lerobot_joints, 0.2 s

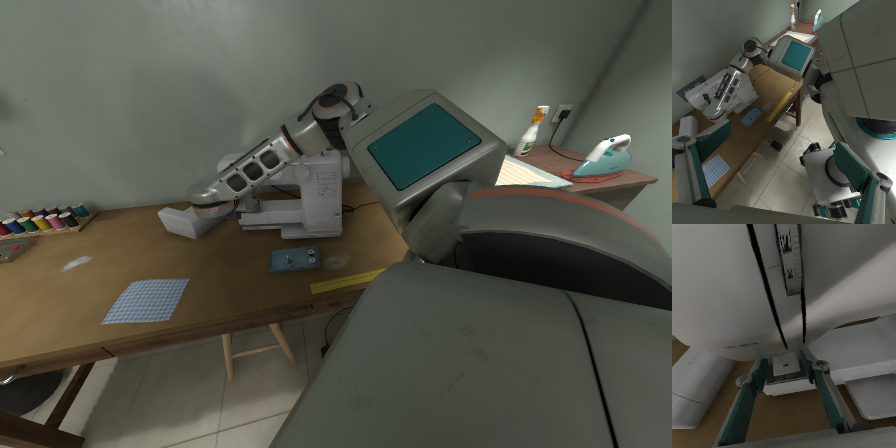R joints 124 35 -134 90 -155 94 91, 764 -471 111, 49 -66 -57, -80 -59 0, 50. L joints 116 25 -31 107 -92 112 -46, 351 42 549, -10 -78 -62, -92 32 -24, 144. Torso joints 176. Camera 168 -74 521, 42 -68 -61, -85 -53 0
{"right_j1.pos": 124.5, "right_j2.pos": 34.9, "right_j3.pos": -133.8, "right_j4.pos": 90.0, "right_j5.pos": -155.3, "right_j6.pos": 93.5, "right_j7.pos": 91.2, "right_grip.pos": 34, "left_j1.pos": 116.2, "left_j2.pos": 24.9, "left_j3.pos": -30.8, "left_j4.pos": 106.9, "left_j5.pos": -91.9, "left_j6.pos": 112.0, "left_j7.pos": -46.3, "left_grip.pos": 100, "t1.pos": 175.8}

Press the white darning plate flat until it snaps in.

{"right_j1.pos": 125.2, "right_j2.pos": 34.3, "right_j3.pos": -134.1, "right_j4.pos": 92.4, "right_j5.pos": -155.7, "right_j6.pos": 95.6, "right_j7.pos": 92.2, "right_grip.pos": 35, "left_j1.pos": 116.2, "left_j2.pos": 25.0, "left_j3.pos": -30.8, "left_j4.pos": 106.9, "left_j5.pos": -91.9, "left_j6.pos": 112.0, "left_j7.pos": -46.3, "left_grip.pos": 100, "t1.pos": 175.8}
